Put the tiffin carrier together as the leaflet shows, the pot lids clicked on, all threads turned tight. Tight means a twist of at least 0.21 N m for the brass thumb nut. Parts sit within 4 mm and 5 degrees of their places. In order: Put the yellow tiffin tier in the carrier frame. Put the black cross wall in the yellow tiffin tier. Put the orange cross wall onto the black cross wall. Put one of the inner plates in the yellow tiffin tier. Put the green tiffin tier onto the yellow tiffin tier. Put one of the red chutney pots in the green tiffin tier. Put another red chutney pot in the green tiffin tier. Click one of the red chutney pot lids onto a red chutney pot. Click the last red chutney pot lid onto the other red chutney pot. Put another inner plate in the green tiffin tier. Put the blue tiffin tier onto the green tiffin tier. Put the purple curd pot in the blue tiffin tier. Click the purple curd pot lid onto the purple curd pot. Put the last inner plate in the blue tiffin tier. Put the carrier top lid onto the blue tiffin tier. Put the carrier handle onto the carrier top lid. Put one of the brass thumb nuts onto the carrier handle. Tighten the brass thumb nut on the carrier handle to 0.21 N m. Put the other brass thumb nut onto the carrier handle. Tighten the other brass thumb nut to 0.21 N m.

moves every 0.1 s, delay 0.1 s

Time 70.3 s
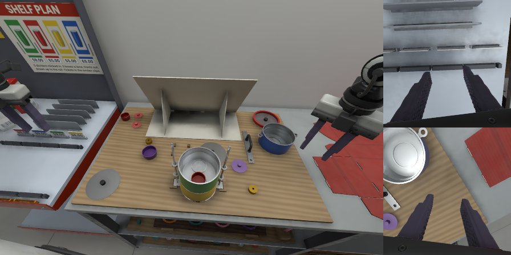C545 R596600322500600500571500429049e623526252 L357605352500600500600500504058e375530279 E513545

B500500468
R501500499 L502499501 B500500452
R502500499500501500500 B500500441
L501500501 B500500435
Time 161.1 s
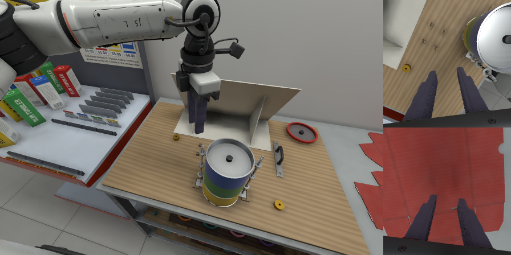C545 R686617277500600500446500416038e634534225 L503580332500600499531500405036e431517312 E513545

L483504520500533500500
L482504519500533500500
L482504519501533500500
L482503520501533500500
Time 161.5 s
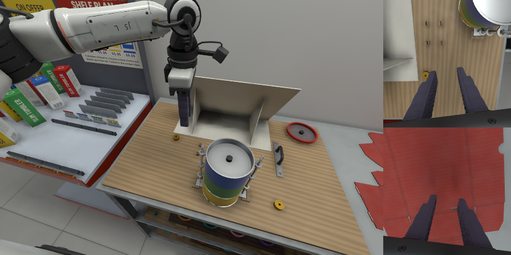C545 R686617277500600500446500416038e634534225 L494582342500600500476500403036e425521312 E513545

L483503520500533500500
L482504521500533501500e495502499
L481505522500534501500e495503499
L481504522500534500500e494504499
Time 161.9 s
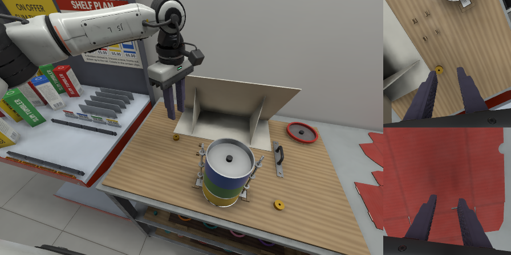C545 R686617277500600500446500416038e634534225 L487583350500600500437500423036e423522312 E513545

L480505523500533500500
L479508524501533500500
L480516522501533500500
L483526520500533500500
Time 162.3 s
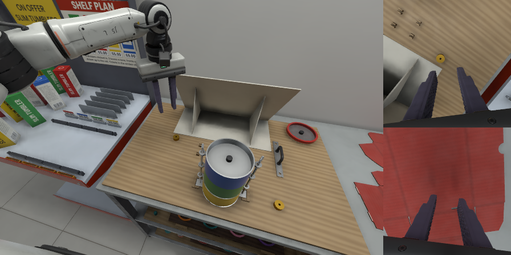C545 R686617277500600500446500416038e634534225 L477588361500600500405500468036e420526312 E513545

L487531515500528500500
L494529507501520500500
L498520502501512500500
L500508501
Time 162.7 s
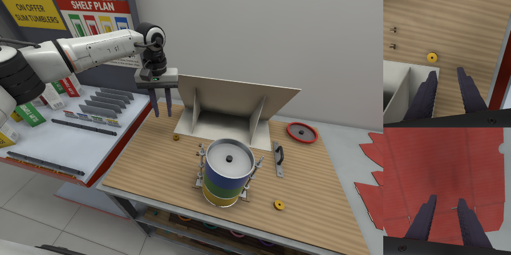C545 R686617277500600500446500416038e634534225 L474599365500600500400500498036e420531312 E513545

hold
L500500500
hold
B500500503
B500500513
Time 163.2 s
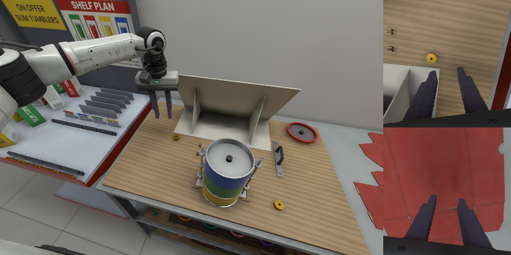C545 R686617277500600500446500416038e634534225 L473600365500600500400500501036e420532313 E513545

B500500527
R499499502 L499500500 B500500541
R499499502500499500500 L498500500 B500500552
R499500501 B500500562
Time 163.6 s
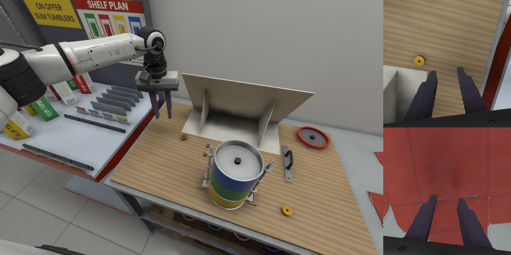C545 R686617278500600500446500416038e634534228 L473600365500600500400500500036e417532311 E513545

L499500500 B500500569
R500500501 B500500572
B500500573
B500500571
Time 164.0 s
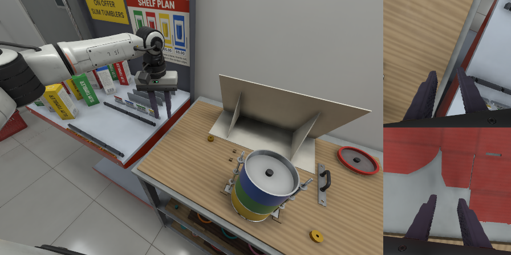C545 R686617278500600500446500416038e634534226 L473600365500600500400500500036e419532312 E513545

B500500566
B500500558
R500500499 B500500547
B500500535
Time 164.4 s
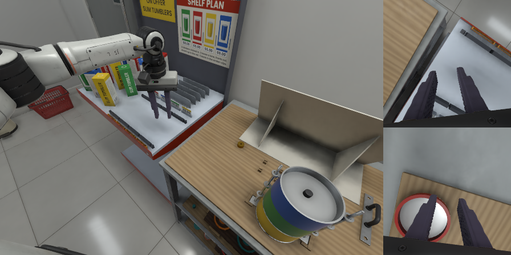C545 R686617278500600500446500416038e634534226 L473600365500600500400500500036e419532312 E513545

R501500498 L501499500 B500500522
L502499500
R501500498
R501501499 L501500500
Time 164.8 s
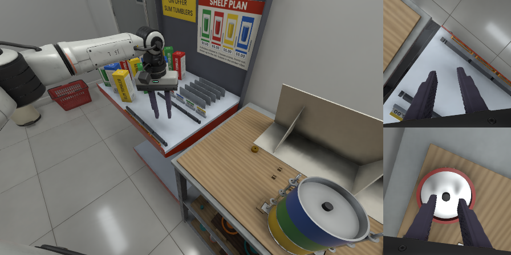C545 R686617277500600500446500416038e634534225 L473600365500600500400500500036e420532312 E513545

hold
hold
hold
hold
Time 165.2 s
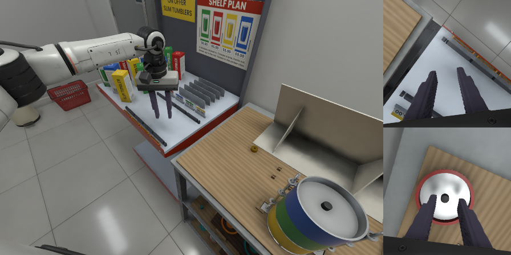C545 R686617277500600500446500416038e634534225 L473600365500600500400500500036e420532313 E513545

E497500
E479500
E448500
E417500
E397500
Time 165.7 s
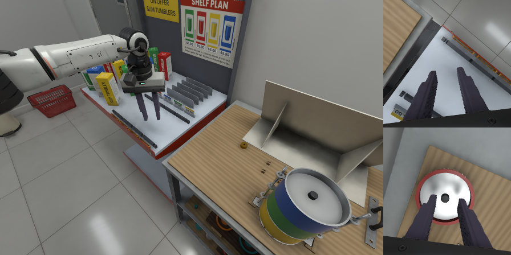C545 R679617300500600500457500410038e634534242 L457600361500600500401500488036e410532302 E505545

E397500
E417500
E450500
hold
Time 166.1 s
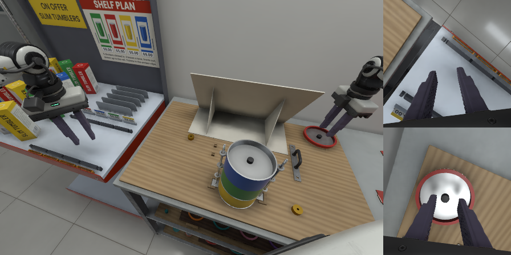C545 R635617365500600500497500400038e618534294 L408600333500600500414500449036e389532260 E482545

hold
hold
hold
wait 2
R498507501
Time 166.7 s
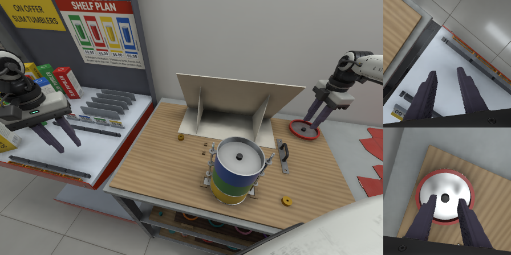C545 R629617372500600500502500400038e614534300 L403600328500600500416500445036e387532254 E479545

R496515502500499500500
R497517502
R498515502
R499512501
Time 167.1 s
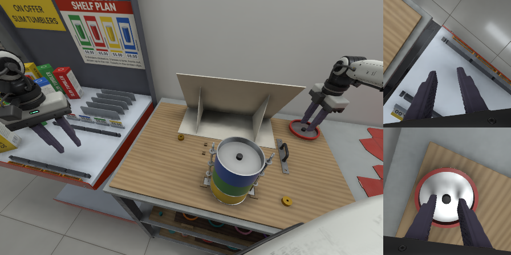C545 R628622372500600500503500400038e613536301 L403600328500600500416500445036e387532254 E479545

R500510500
R500507499
hold
R500500500
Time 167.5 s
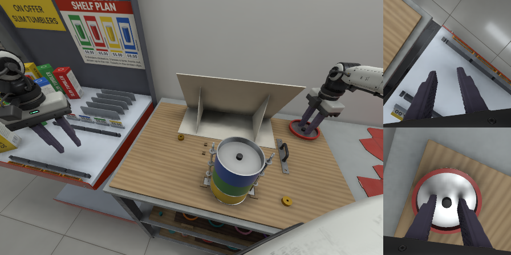C545 R627626372500600500503500400038e612538302 L403600328500600500416500445036e387532254 E479545

hold
R501500500500500500462
hold
hold
hold
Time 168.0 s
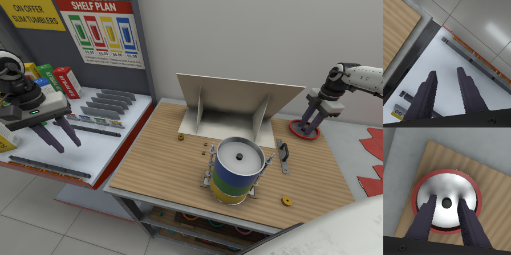C545 R627626372500600500503500400030e612538302 L403600328500600500416500445036e387532254 E479545

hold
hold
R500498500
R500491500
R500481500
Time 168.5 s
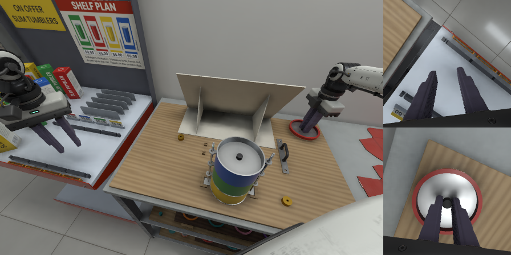C545 R627626372500600500503500400017e612538302 L403600328500600500416500445036e387532254 E479545

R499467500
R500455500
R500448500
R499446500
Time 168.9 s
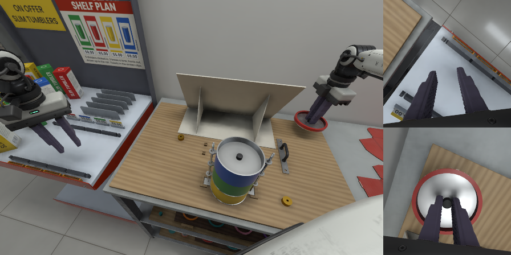C545 R627610372500600500503500400017e614533299 L403600328500600500416500445036e387532254 E479545

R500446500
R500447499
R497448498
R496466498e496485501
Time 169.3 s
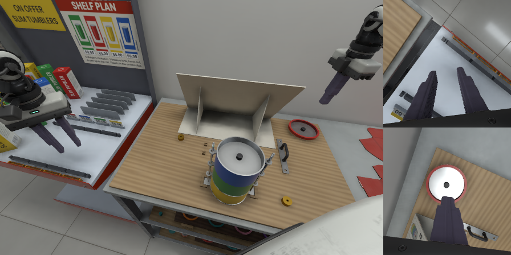C545 R627583372500600500503500400000e614525298 L403600328500600500416500445036e387532254 E479545

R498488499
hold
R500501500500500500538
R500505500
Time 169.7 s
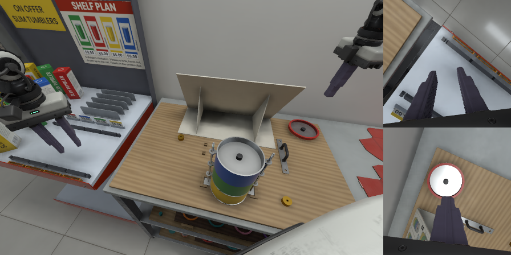C545 R626581372500600500503500400000e614523298 L403600328500600500416500445036e387532254 E479545

R500513501
R501526501
R501536502
R501542502
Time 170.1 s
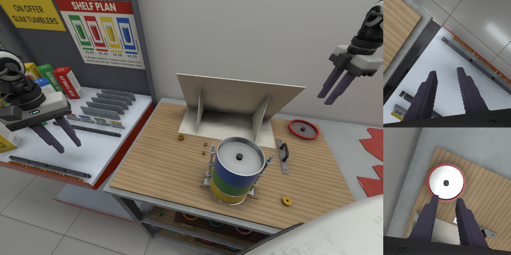C545 R627588372500600500503500400038e615525298 L403600328500600500416500445036e387532254 E479545

R500544502
R500544502
R501542502
R501535501
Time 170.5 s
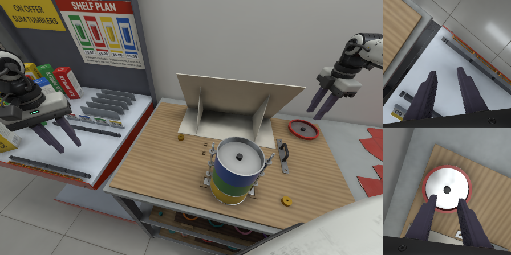C545 R627610373500600500503500400038e614533300 L403600328500600500416500445036e387532254 E479545

R500526500
R500515500
hold
hold
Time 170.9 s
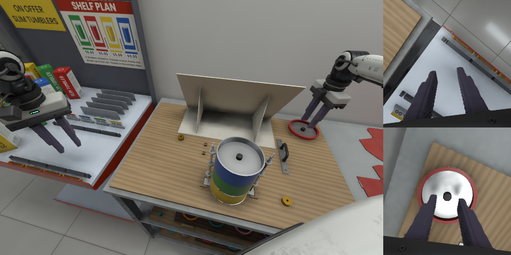C545 R627617373500600500503500400038e613535301 L403600328500600500416500445036e387532254 E479545

hold
R500500500
R500502500
R500509500
R500515500
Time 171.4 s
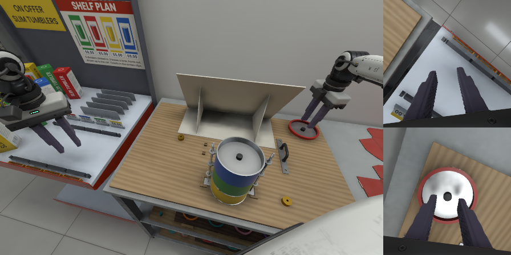C545 R627618373500600500503500400038e613535301 L403600328500600500416500445036e387532254 E479545

R500516500
R500514500500501500500
R500512500
R500510500
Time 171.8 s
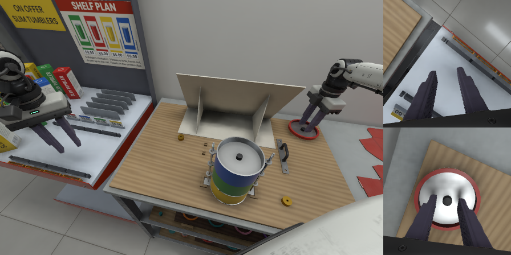C545 R627624373500600500502500400038e612538302 L403600328500600500416500445036e387532254 E479545

R500506500
R500502500
hold
hold
R500500500500500500462
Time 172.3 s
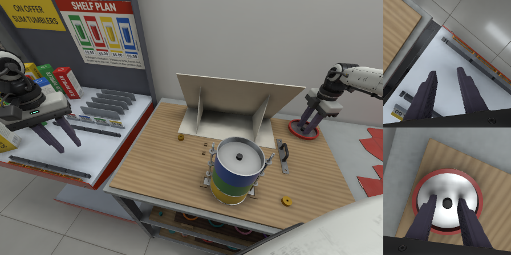C545 R627627373500600500502500400038e611539302 L403600328500600500416500445036e387532254 E479545

hold
hold
hold
hold
hold
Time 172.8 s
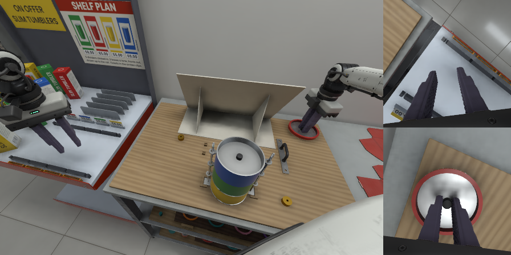C545 R627627373500600500502500400017e611539302 L403600328500600500416500445036e387532254 E479545

R500498500
R500490500
R500479500
R500465500
R500455500e505482494
